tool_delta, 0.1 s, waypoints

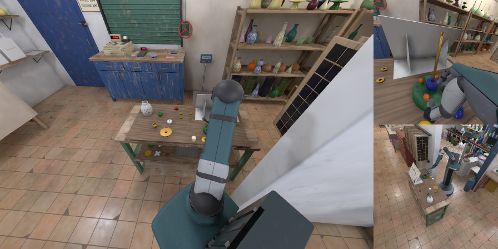R 183 713 663, -33 86 39, 76 0 65, 27, tips 16 17 108, 16 75 108, 6 44 74. Base. Head -37 46. Camera 854, 0 72 69, 100 0 0

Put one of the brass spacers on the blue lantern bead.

R578462536509500484499t501500498i500500500m500499500 B499500500 E502501
